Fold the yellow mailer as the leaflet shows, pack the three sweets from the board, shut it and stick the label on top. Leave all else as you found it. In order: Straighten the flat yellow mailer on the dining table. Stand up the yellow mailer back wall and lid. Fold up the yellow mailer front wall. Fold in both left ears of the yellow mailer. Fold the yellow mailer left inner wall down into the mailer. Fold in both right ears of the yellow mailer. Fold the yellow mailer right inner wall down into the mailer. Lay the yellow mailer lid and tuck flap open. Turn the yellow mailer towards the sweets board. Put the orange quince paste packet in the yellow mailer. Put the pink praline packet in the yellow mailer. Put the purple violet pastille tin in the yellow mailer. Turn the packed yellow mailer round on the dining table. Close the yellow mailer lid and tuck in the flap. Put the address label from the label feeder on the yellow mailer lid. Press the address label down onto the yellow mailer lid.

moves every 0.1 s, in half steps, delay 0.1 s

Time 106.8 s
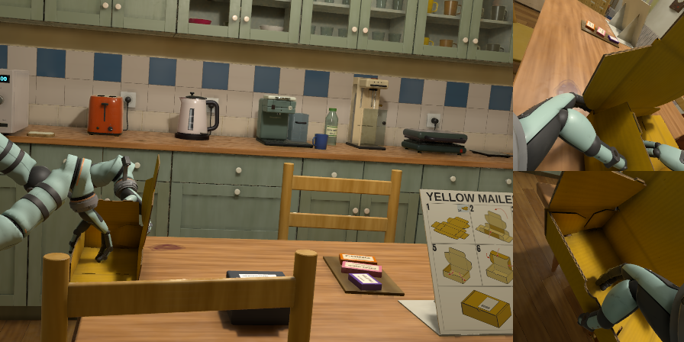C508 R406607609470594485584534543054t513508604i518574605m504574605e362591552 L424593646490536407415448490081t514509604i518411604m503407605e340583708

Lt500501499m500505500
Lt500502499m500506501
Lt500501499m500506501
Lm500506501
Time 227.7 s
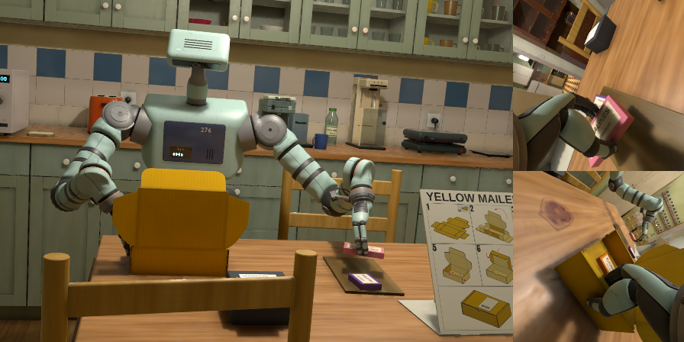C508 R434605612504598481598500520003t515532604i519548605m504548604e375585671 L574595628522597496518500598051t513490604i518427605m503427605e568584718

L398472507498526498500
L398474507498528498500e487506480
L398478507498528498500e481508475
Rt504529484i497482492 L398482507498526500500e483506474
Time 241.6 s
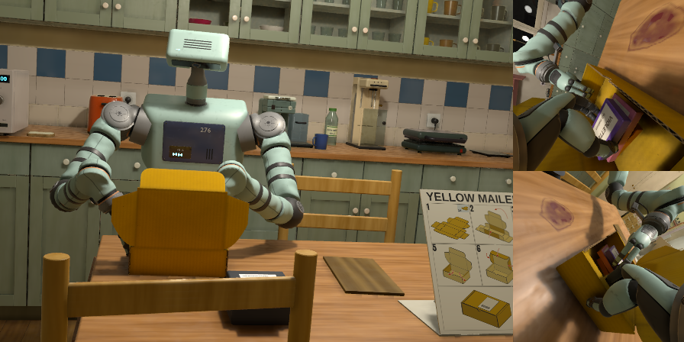C508 R433605612504598481598500520003t514532604i516548605m504548604e375585671 L468601617506592461599500515047t513490604i518431605m503430605e529589687

Lt500497500i500503500m500501500
Lt500501500i500499500m500499500
Lt500501500i500498500m500498500
Lt500501500i500498500m500498500
Lt500501500i500498500m500498500
Lt500503500i500498500m500497500
Lt500504500i500497500
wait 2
L500492502t500499500
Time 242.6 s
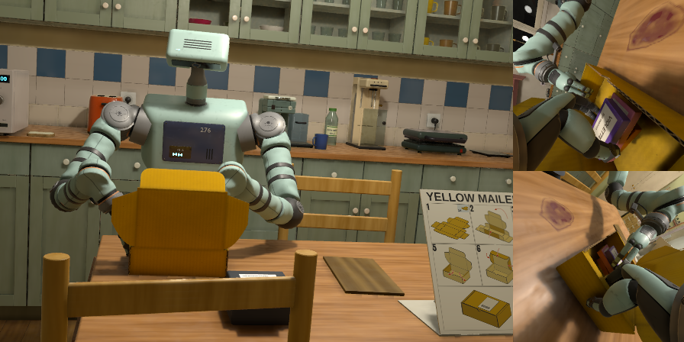C508 R433605612504598481598500520003t514532604i516548605m504548604e375585671 L468601617506592461599500515057t513496604i518426605m503425605e529589688

L500470506504500500500t500494500i500503500m500502500
L502448510506500500500t500497500i500502500e499478478
L504446510506500502500t500498500m500501500
L508454508506500502500t500494500i500504500m500503500
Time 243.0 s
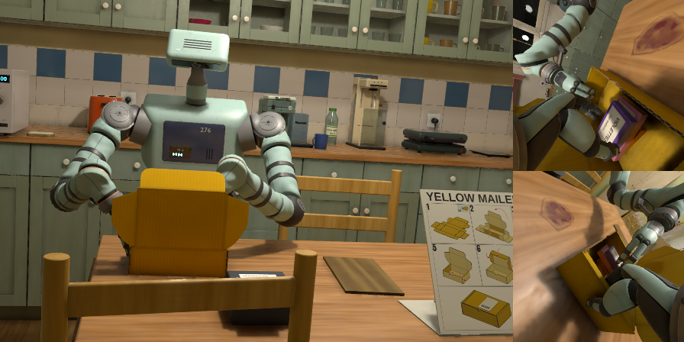C508 R433605612504598481598500520003t514532604i516548605m504548604e375585671 L468596618506593463599499515053t513493605i518427605m503427605e530586685

L522472507t500497500i500505500m500505500
L534488505504502500500t500497500i500502500m500501500
L542494505t500493500i500505500m500503500
L544496505502500500500t500496500m500504500
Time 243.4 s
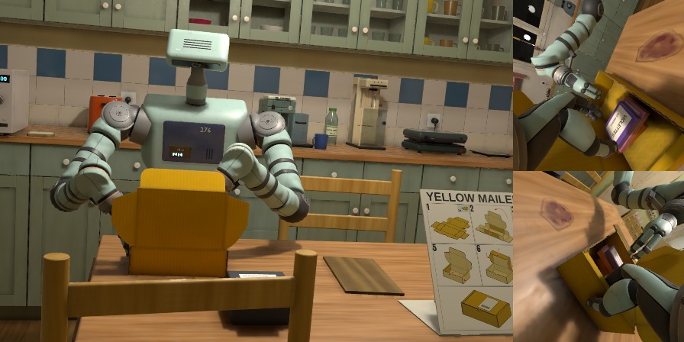C508 R433605612504598481598500520003t514532604i516548605m504548604e375585671 L472590619505594467599500515046t513489605i518431605m503430605e534583683

L544498503t499496500i500505500m500505500
L546498503502500500500t499497500i500505500m500505500
L544496505t500497500i500505500m500505500e520500511
Rt502528485 L540500503502500500500t500496500i500505500m500505500
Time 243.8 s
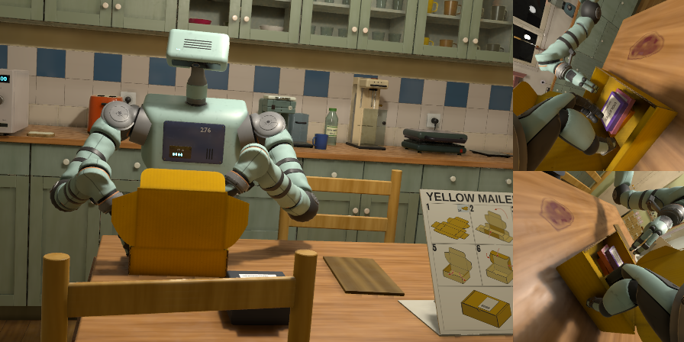C508 R433605612504598481598500520003t514532604i516548605m504548604e375585671 L482589620505595468599500515037t513485605i518436605m503434605e540582686

L526510503t500496500i500504500m500505500
L512520502t500496500i500505500m500505500
L504528502t500496500m500505500
L500530502m500501500
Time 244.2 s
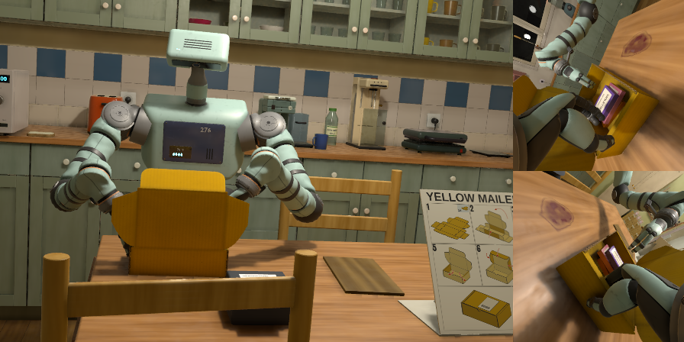C508 R433605612504598481598500520003t514532604i516548605m504548604e375585671 L488592620505595469599500515027t513480605i518442605m503441605e543584689

L500528502t500492498i500505498m500502499
L500522502t500496500i500505500m500504500
L500518502t500496500
L500516504i500502501m500504501
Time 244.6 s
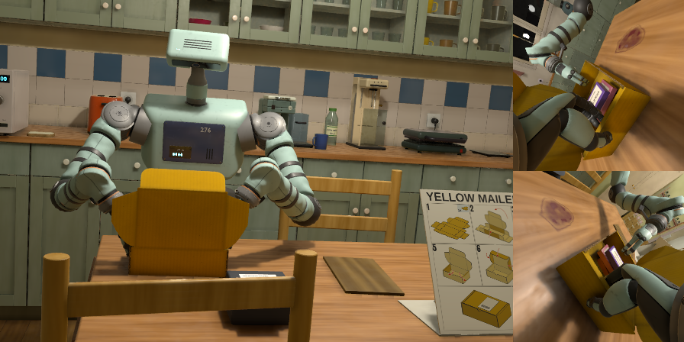C508 R433605612504598481598500520003t514532604i516548605m504548604e375585671 L488599620505595469599500515016t513474604i518447604m503444605e542587692

L500510502t500497500i500504500m500505500
L500502502t500496500m500505500
L500498502t500497499i500503499m500501499
Lt500493498i500505498m500501499
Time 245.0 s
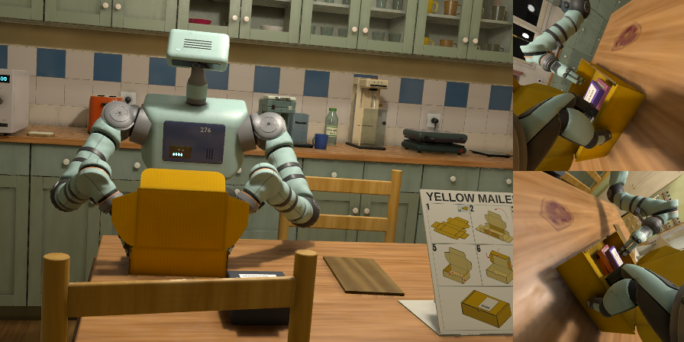C508 R433605612504598481598500520003t514532604i516548605m504548604e375585671 L488602620505595469599500515009t513472604i518451606m503450605e541588693

Lt501489496i499508497m500502498
Lt501488496i499508497
Li499508497m500503499
hold
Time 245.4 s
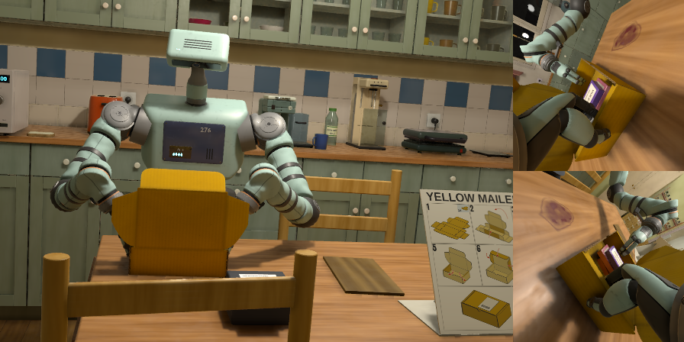C508 R433605612504598481598500520003t514532604i516548605m504548604e375585671 L488602620505595469599500515006t513470604i517452605m503451604e541588693

hold
Li500508497 B500498503
B498490510
B496480520
B495469531
